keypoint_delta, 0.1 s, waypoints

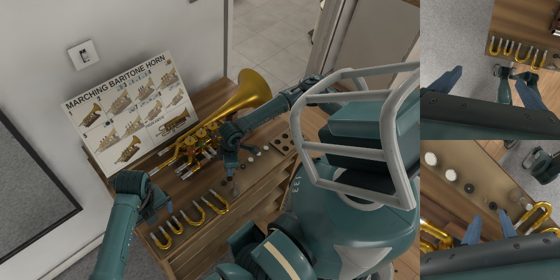R 41 972 607, 0 100 1, 7 1 -100, 36. L -184 790 327, 0 100 1, 77 0 64, 110. Base. Camera 1037, -2 80 60, 100 3 0

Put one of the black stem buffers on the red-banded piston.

R502509495493501500504501502 L500500501500500497500499497
